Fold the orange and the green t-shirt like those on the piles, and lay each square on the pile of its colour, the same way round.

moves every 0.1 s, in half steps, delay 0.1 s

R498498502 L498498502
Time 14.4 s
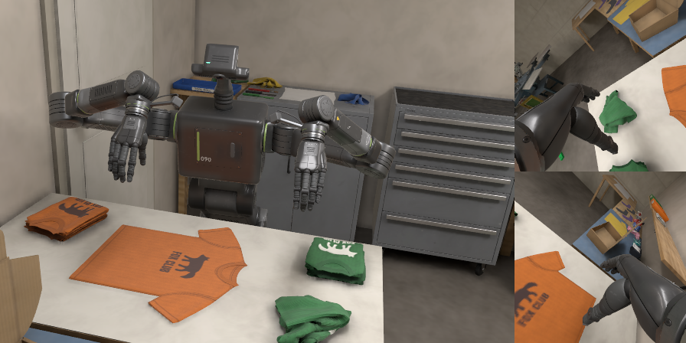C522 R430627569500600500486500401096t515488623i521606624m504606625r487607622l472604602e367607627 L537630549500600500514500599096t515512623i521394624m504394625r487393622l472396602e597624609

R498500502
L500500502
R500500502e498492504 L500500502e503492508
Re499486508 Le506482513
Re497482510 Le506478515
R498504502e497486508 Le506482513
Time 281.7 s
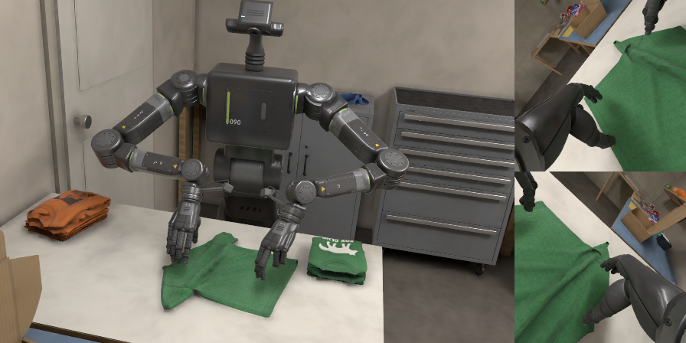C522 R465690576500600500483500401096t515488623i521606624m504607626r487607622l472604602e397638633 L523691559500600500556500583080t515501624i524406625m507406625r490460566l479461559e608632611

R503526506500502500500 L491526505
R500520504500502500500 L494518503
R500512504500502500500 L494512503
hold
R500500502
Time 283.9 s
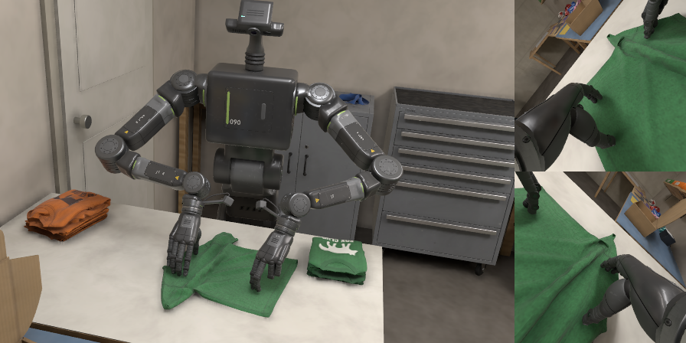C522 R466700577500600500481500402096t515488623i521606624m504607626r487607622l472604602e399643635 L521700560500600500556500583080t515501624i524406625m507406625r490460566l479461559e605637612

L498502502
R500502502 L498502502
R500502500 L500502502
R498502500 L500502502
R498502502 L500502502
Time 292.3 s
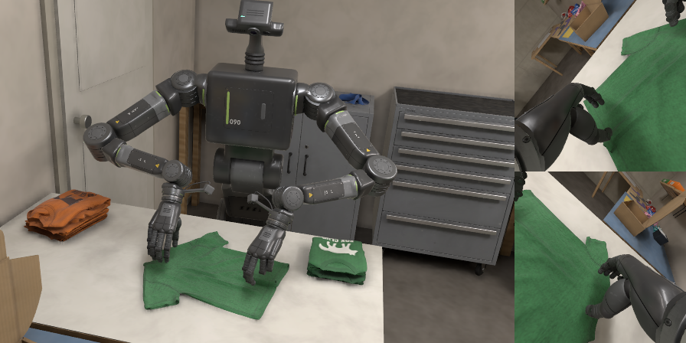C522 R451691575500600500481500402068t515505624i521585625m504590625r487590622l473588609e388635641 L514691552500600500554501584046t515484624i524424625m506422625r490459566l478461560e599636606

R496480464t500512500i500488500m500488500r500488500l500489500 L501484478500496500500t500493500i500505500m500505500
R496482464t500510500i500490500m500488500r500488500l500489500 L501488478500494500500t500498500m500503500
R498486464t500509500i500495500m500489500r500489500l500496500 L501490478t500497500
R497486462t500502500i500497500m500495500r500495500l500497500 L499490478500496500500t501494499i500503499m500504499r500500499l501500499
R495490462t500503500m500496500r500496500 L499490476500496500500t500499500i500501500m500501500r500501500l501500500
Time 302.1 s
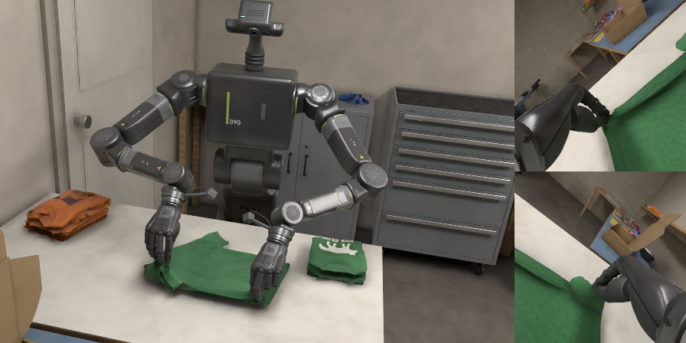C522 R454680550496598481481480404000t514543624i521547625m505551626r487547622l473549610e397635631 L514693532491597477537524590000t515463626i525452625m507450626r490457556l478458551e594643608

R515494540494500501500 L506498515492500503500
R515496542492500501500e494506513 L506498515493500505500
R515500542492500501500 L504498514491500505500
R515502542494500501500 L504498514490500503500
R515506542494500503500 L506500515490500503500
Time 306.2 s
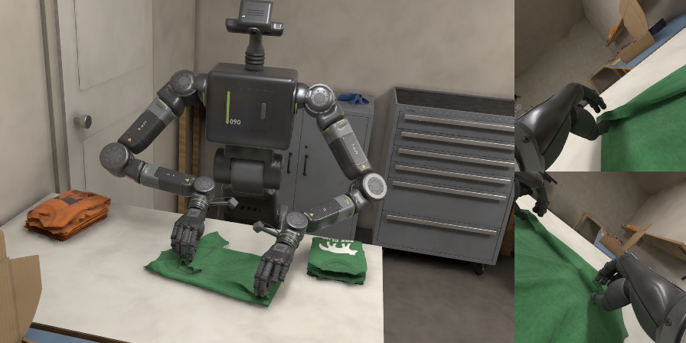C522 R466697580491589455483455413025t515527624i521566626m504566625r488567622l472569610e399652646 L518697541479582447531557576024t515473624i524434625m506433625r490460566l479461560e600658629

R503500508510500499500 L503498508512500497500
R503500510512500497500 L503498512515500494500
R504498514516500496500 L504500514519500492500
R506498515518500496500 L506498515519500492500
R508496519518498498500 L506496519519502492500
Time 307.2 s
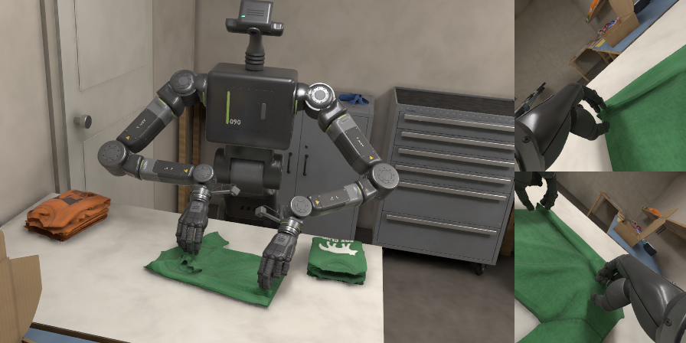C522 R469695589497598479485479403025t515527624i521566626m504566625r488567622l472569610e398650645 L521695550488595473538530588024t515473624i524434625m506434625r490460566l479461560e606647621

R502478518510490499500 L507480521509506495500
R500476518508488499500e483478494 L508476519508506497500e519470490
R498474516508488501500 L506476519508506497500e517472492
R496472515508488501500 L506476517508506497500
R495472513506490499500 L506474515506506497500
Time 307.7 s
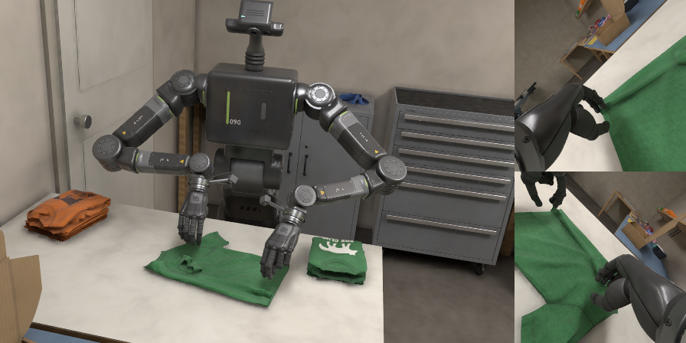C522 R470689594499599488495488401025t515527624i521566626m504566625r488567622l472569610e394645643 L523690556491598481544521587024t515473624i524434625m506434625r490460566l479461560e610640619

R495470511506490499500 L506474513506506497500
R493470509506490499500 L503476512506504497500
R493470507506490499500 L503476510506504497500
R491472505504492500500 L503478508504504498500
R492476503504494500500 L501480506
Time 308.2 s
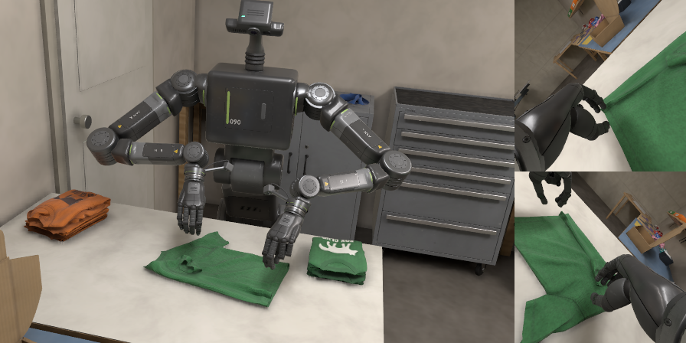C522 R468682597500600493504493400025t515527624i521566626m504566625r488567622l472569610e390640644 L525684559492599486548516586024t515473624i524434625m506434625r490460566l479461560e613635618

R494482503502496500500 L500484504502502500500
R494488501 L500488502502502498500
R496494500502498500500
hold
R500498502500500500500 L500498500
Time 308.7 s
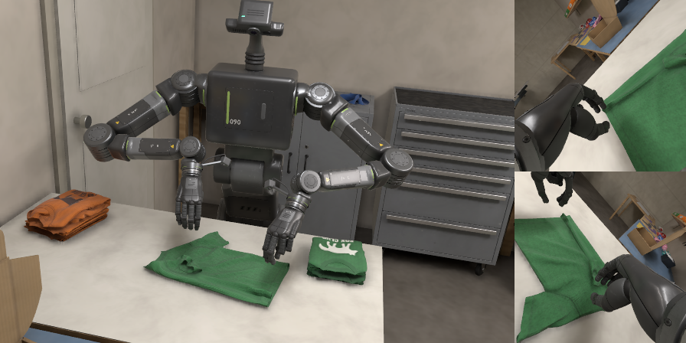C522 R467679597501600495507495400025t515527624i521566626m504566625r488567622l472569610e388637644 L525682560493599487550514586024t515473624i524434625m506434625r490460566l479461560e613633617

R500498502
hold
R500498496500502500500t500505500i500494500m500496500r500495500l500494500 L500498498t500495500i500505500m500505500
R496498486500504500500 L497498492502502500500
R493500473500508500500t500505500m500496500r500495500 L494498485i500505500m500505500
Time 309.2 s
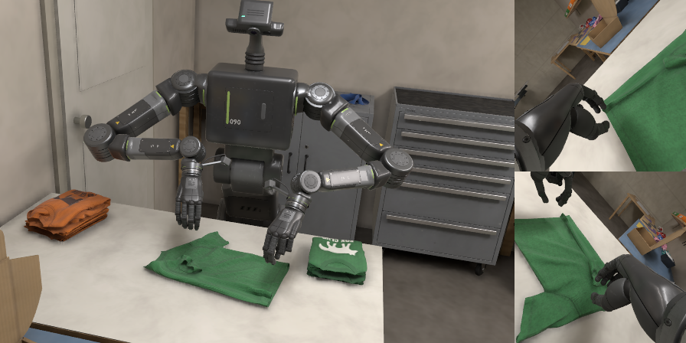C522 R467679596500600495506495400020t515529624i521564626m504565625r488565622l472566610e388637644 L525682559493599487550514586020t515471624i524436626m506436625r490460566l479461560e613633617

R489500461502512500500t500504499i500497499m500499500 L491498479502502500500t500497499m500502499
R489500455502514500500t501512497i500493498m500497499e510494479 L489500473502502500500t501489497i499506498m500506498r500500498l500499498
R488500449502516500500t500501499i500499499m499500500r500499500e511494476 L488502471504504498500t500499500i500502500m500501500r500501500l500499500
R488502449502518500500t501506498i500497499m500498499e515498478 L488504469504504498500t501493498i499504499m500504499r500500499l500500499
R488504447502520500500t499495502i500504501m500499501 L486502469504506498500t499505502i500497501m500498501r500500501l500500501
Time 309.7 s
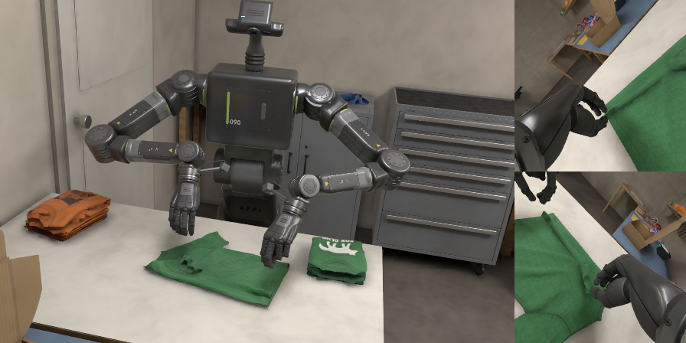C522 R464679585500600497494497400007t516538623i521557624m504561625r488561622l472563610e390636639 L523682553494599490552511585006t516463623i524442625m506441624r490460565l479460559e610633613

R488506447500522500500 L484506470504506498500
R490508449500522500500 L482508472504506498500l500500501
R492512451502524500500 L483510474506504497500
R492516453504530500500 L481512474506506497500
R493522459502530500500 L477520479506506497500
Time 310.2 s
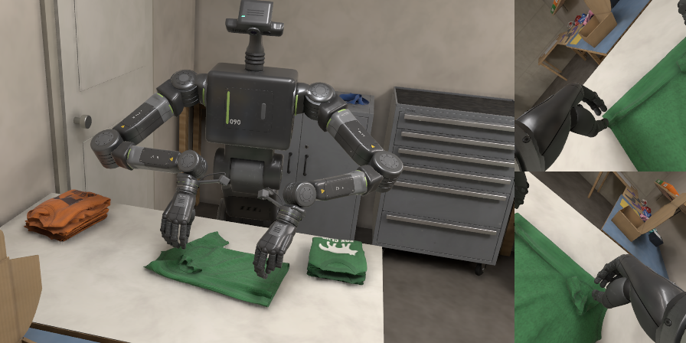C522 R461682573500600499476499403012t515534625i521560625m504560626r488561622l472563610e396638634 L519684545496600495556507583012t515467625i523440625m506440625r490460566l479461560e603633607

R496532466500530500500 L478528485505504495500
R499538478500524500500e531516486 L483532492503502496500
R501538488500518500500e525514491 L486530498502500498500
R501532494498514500500e520514496 L490526501502500498500
R502526498498510500500 L492520501
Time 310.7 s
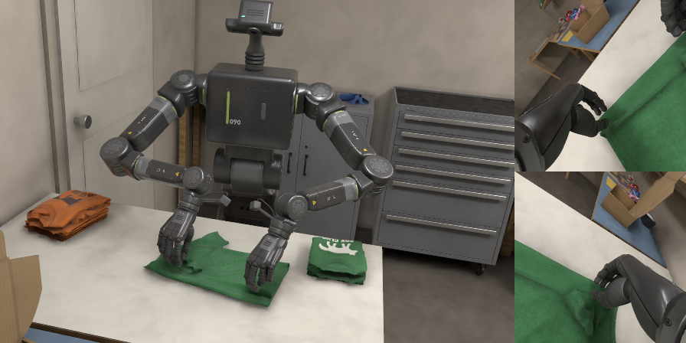C522 R461691564500600500453500412012t515534625i521560625m504560626r488561622l472563610e405642629 L514693542499600500559501581012t515467625i523440625m506440625r490460566l478461560e595635604

R502516500500506500500 L494512501
L498504502500500500500
hold
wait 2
R500500502 L500500502
R500508502 L500506502
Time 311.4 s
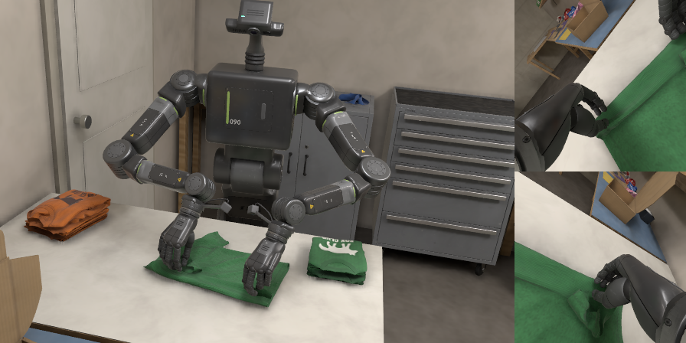C522 R461695564500600500450500414012t515534625i521560625m504560626r488561622l472563610e407644629 L513695542500600500559500581012t515467625i523440625m506440625r490460566l478461560e593636603

R498516502 L500516502
R498522502 L500520502
R498522502498498502500 L500520502
R500514502 L500512502
R500506502500500500500 L498506502
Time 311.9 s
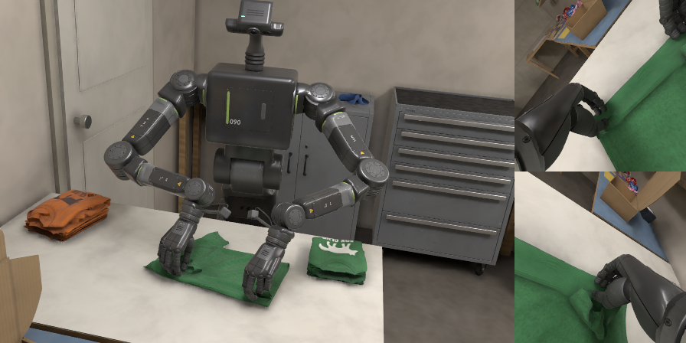C522 R461698564500600500450500414012t515534625i521560625m504560626r488561622l472563610e407646630 L513699542500600500559500581012t515467625i523440625m506440625r490460566l478461560e593638604

R500502502
R500502502 L500502502
R500502502 L500502502
R500502502
R500502502t501499500
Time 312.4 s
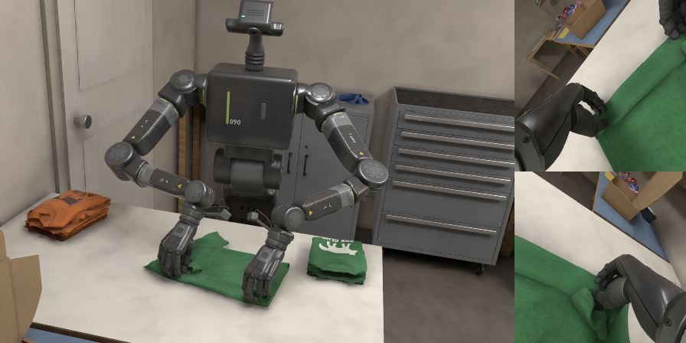C522 R461700564500600500450500413011t515534625i521560625m504560626r488561622l472563610e408646631 L513700542499600500559500581012t515467625i523440625m506440625r490460566l478461560e592639604

Rm500501500 L500502502i501500500
hold
Lm500499501
hold
Lt501500499
Rt501498500
R500502504t501492500i500506500m500507500r500506500l500505500 Lt501505499i500494500m499493500
R503502506t501485500i500514500m500514500r500509500l500511500 L502502504t500513500i499487500m499486500
R503500508t501477499i500521499m500519499r500515500l500514500 L505500507t500520500i499479500m499478500
R503500508t501471499i499526499m500523499r500517500l500515500 L505500507t500526499i499473499m499473499
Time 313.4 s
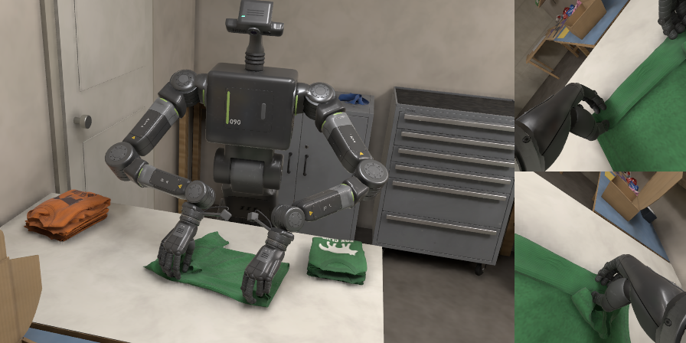C522 R461701564500600500450500413026t516527624i521568625m504568625r488567622l472570610e408646631 L513701542499600500559500581026t516474624i524433625m506432625r490460566l478461560e592639604

R503502508t501468497i499528497m500528497r500514501l500518499 L505502507t500522499i499473497m500474497
R503500508t500469496i500520499m500528497r500519500l500518497 L503502508t500509500i499480497m500481497
R503500508t500472495i501510501m500516500r500517500l500516495 L503500508t499499501
R503500508t502477494m500506502r500516499l500510495 L505498507t500489501i500508502m501505502r500500499l500500499
R503500508t500487496i500500502m500500503r500511499l500507497 L505498507t501477499i501521503m501517502r500500497l500500497
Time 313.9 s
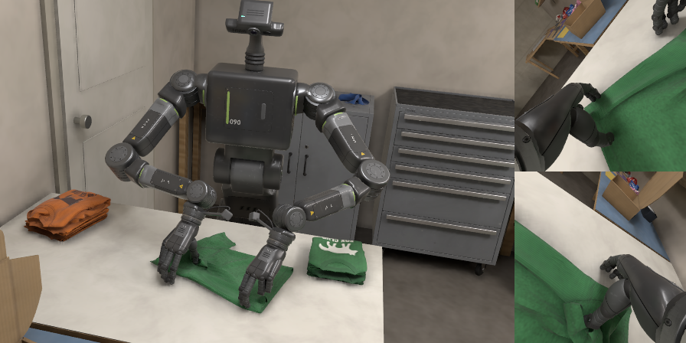C522 R462701566500600500450500413096t516482620i521600624m504604623r488594622l472595607e408647631 L514701544500600500559500581077t515494624i522402622m505402622r490460566l478461560e594639605

R503500508t499496498i500501501m500499502l500506497 L505500507t502466495i500527501m500524500l501500497
R503500508t498509504i500502500r500503500 L503502508t502472494i500522499m500520498r500500497
R503502508t498516507 L505504507t501485496i500515498m500514498r500500497l501499498
R505502507t499515506 L505502507t500499500i500509499m500508500l501499498
R505504507t499513505 L505500507t499506503i500505500m500503501r500500497l500500498
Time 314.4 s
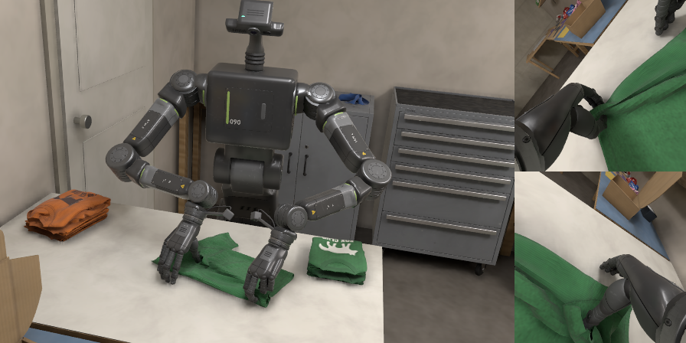C522 R463702567500600500450500413096t516481620i521602625m504603625r488603622l473601604e408648632 L515701545499600500559501581016t517461619i523431624m506428622r490460562l479460556e595639606

R503504508t500511503 L503502508t499508503i500502501m500501502r500500497l500500498
R503502508t501510503m500498500 L503502508l500500498
R501502508t501510503 L505502507t499505502r500499498l500499498
R501504508m500499500 L505504507t499504502r499498500l500499500
R501504508t501508502 Lr499499501l500500501
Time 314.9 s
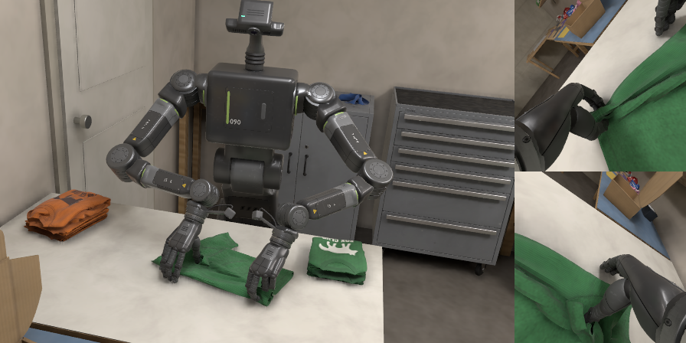C522 R464701569500600501450501413096t514491624i521602625m504602625r488603622l473602604e408648632 L516701546499600500559501581021t516469623i523434625m506431624r490460558l479459553e597639607

R503502508t501507502 L503504506t499503501m500500501r500500503l500501502
R503502508 Lr500500503l501501503
R503504508 Lt500504501i501501501r500500503
R503504508t502502501 Lr500500503l501500502
R503502508t502501500 L500502502l500500502
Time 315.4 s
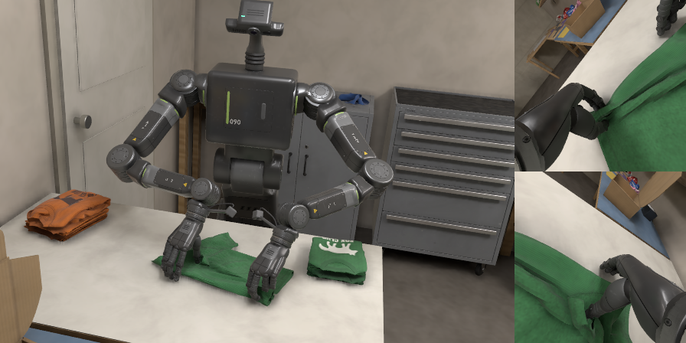C522 R465701570500600501450501413091t514496625i521602625m504602625r488603622l473602604e408649632 L517701547499600500559501581021t515470624i523435625m506431625r490459562l479460556e597639607

R503502510t502499500 Lt500502500i500501500m500501500
R503502510t501498499 L500504504r500500501
R503502508t501497499
R503504508t501495499 L500502504
R503502510t500495499 Lr500500501l500501501
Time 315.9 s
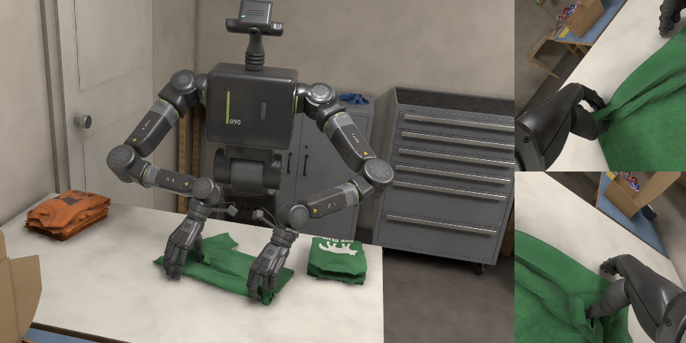C522 R465701572500600500450500413092t516496625i521602625m504602625r488603622l473602604e408649633 L517701547499600500559501581022t515471624i524435625m506432625r490459564l479460558e597639607

R503502510t500496499
R503502508t500497499
hold
hold
Rt499499500
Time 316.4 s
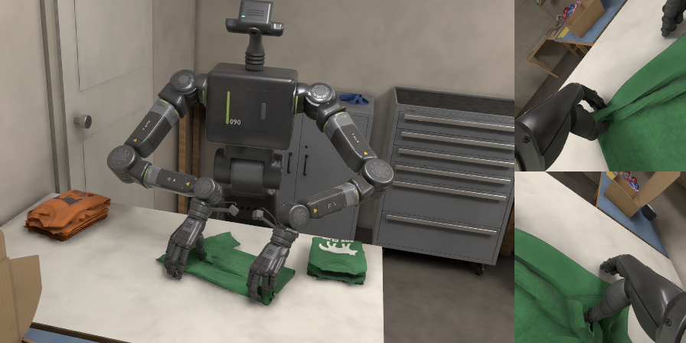C522 R466701573500600500450500413096t516491624i521602625m504602625r488603622l473602604e409650633 L517701547499600500559501581022t515471624i524435625m506432625r490459565l478461559e597639607

hold
R500498502t499500500
R500488500t499501500 L500494502
R500474498 L500482502
R500458496 L500466502
R496448497498498500500 L500452502
R488442499498492500500 L506444503
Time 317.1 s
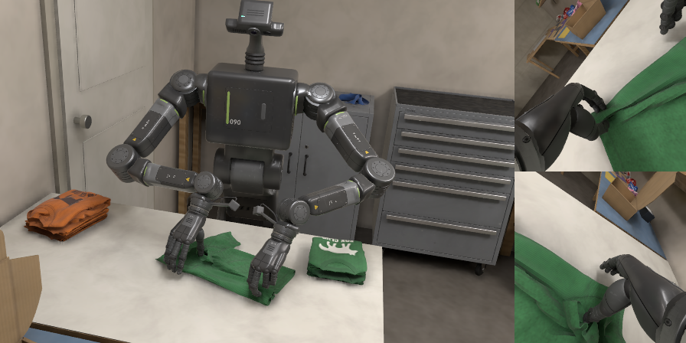C522 R466695572500600500450500413096t515491624i521602625m504602625r488603622l473602604e408648632 L517697547500600500559500581022t515472624i524436625m506432625r490459565l478461559e598638607

R476442505500484500500 L517442504t500507501i500492500m500496500r500501501l501500501
R465444506500482500500e451462508 L527444507t500512501i500487500m500490500
R457450507500480500500e444460517 L533448508t500517500i500482500m500485500r500500501
R450456506500480500500e443460525 L535456508t500515500i500485500m500486500
R446462506500480500500e442462533 L537462508500498500500i500491500
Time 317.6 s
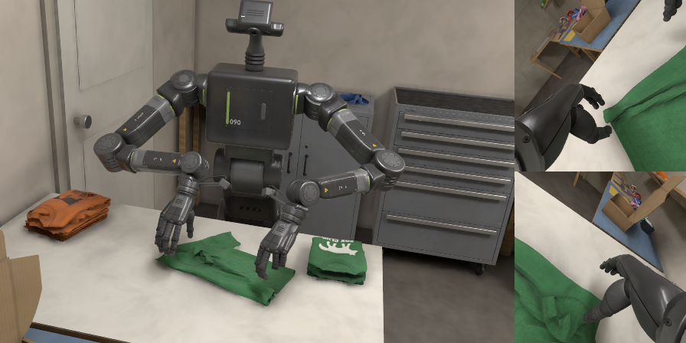C522 R459683573500600500462499408096t515491624i521602625m504602625r488603622l473602604e399640633 L522684548500600500559500581043t515482625i524424625m506423625r490460566l479461560e604632608

R444464505500482500500e444462537 L535468508
R444468505500482500500e447462541 L535472508502496498500m500499500
R442470503500482500500 L535472506
R440474503500482500500 L535476506500498500500
R438476503500484500500 L535478504500498500500
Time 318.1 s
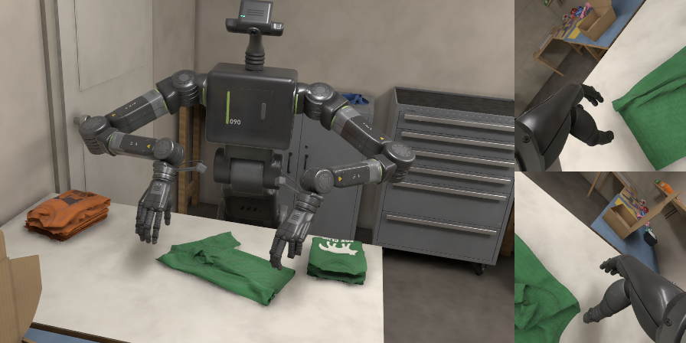C522 R443673574500600500480500402096t515491624i521602625m504602625r488603622l473602604e384630643 L532676549500600500557499582062t515492624i524415625m506415625r490460566l479461560e612626611

R438480503500484500500 L533484506500496500500
R444486503500486500500 L529488505
R450490502500488500500 L527492505500498500500
R462494501500490500500 L521494504
R474496501500494500500 L512498503
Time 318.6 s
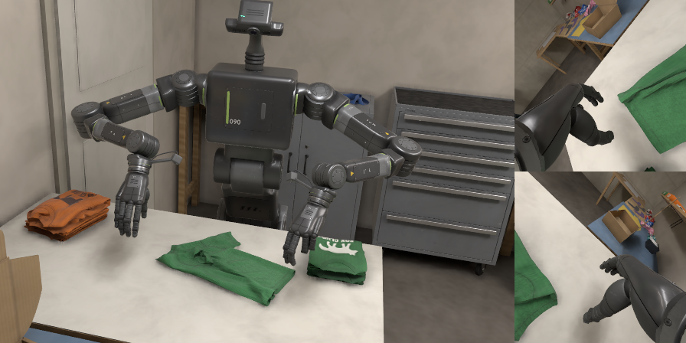C522 R429670574500600500493500400096t515491624i521602625m504602625r488603622l473602604e375622655 L540672550500600500555500584062t515492624i524415625m506415625r490460566l479461560e618623616

R486498502 L506498501
hold
hold
hold
L500498502500498500500
hold
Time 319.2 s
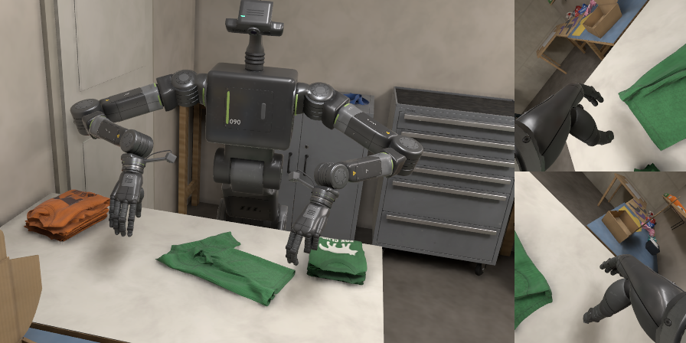C522 R426669574500600500494500400096t515491624i521602625m504602625r488603622l473602604e374620657 L541672550500600500555500583062t515492624i524415625m506415625r490460566l479461560e619622616

R502500502
hold
hold
hold
R514498496500494500500t500499500i500502500m500502500r500502500l499502499 L499500508500506500500t500505500i500494500m500494500
R527498491500490500500 L496500517500514500500t500511500i500489500m500489500
